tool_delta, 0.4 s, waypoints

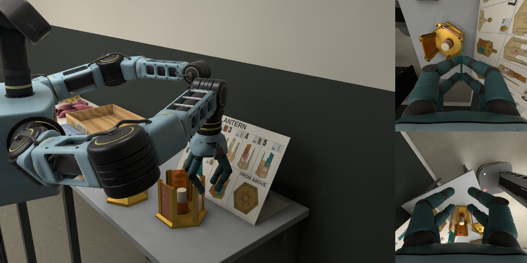R 27 434 800, 0 100 0, -97 0 -25, 22, tips 18 -19 131, 19 20 131, -19 19 131, -19 -19 131. L 0 455 1121, 0 100 -1, 75 1 66, 0, tips 18 8 130, 19 -6 130, -19 -7 131, -19 7 130. Base. Camera 704, 0 35 94, 100 -1 0

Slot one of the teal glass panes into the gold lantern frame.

R500500500500500500499t500500500i500500500m500500500r500499500 L501500553500500500500t500489495i500518490m500518490r500482490 B500500500
